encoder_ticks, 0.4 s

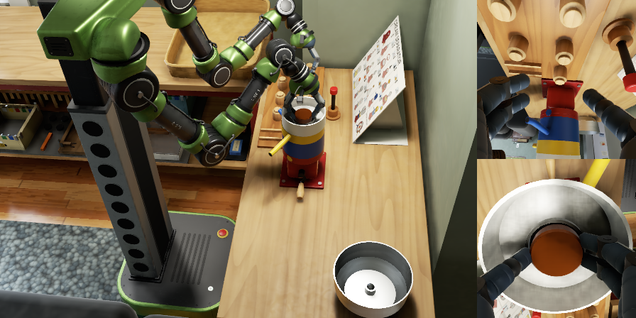R joints -42 23 111 -26 -101 -151, 504 82 1005, -2 -1 -100, -100 0 2, 46, tips 0 -32 145, 12 31 147, -12 31 146. L joints 47 12 102 53 -98 162, 470 413 911, 1 -59 -81, 100 0 1, 55, tips 0 37 146, 12 -36 146, -12 -36 147. Torso joints 610. Base. Camera 614 -1252 2190, -17 68 -72, 98 16 -9
1573,2312,3311,1752,894,329,46,0,-32,145,12,31,147,-12,31,146,2583,2181,3210,2647,935,3889,55,0,37,146,12,-36,146,-12,-36,147,610,0,0,2048

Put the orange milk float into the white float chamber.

1573,2312,3312,1753,895,328,48,0,-34,145,12,32,147,-12,32,146,2583,2181,3210,2647,935,3889,56,0,37,145,12,-36,146,-12,-36,147,610,0,0,2048
